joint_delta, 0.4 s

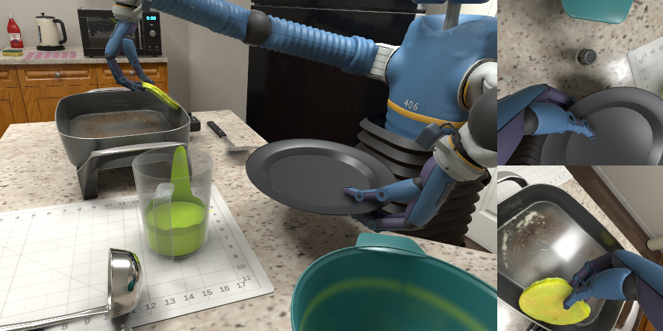R joints 108 13 -84 46 -92 97 -147, 937 -82 174, -48 0 -88, 88 0 -48, 8, tips 15 29 144, 23 51 142, 6 52 142, -11 53 136. L joints 70 80 -51 108 108 -77 135, 672 443 93, 35 -86 -36, 6 -36 93, 3, tips 14 -36 145, 23 -55 143, 6 -54 143, -11 -53 138. Torso joints 263. Camera 1023 835 371, -35 -84 -42, -93 36 4

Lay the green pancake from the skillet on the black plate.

R537473508463509533493492t501513499i499494497m500494497r500500500 L498501501499505505498497t500485497i498515494m500506497r500506497
